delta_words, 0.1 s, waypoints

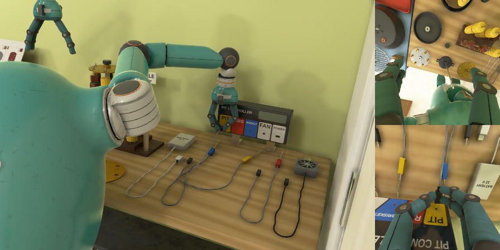R 144 424 1133, 1 100 2, -97 1 24, 4, tips 0 -10 144, 12 12 146, -12 11 146. L -433 191 1152, 0 100 0, 98 0 -18, 126, tips 0 75 145, 12 -74 147, -12 -74 147. Base. Camera 1319, 2 35 94, 100 -6 0

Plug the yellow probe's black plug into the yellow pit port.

R right 6 away 14 tipaway 1 cw 2 close 4t500523487i500482492m500480490 L right 0 B500500500
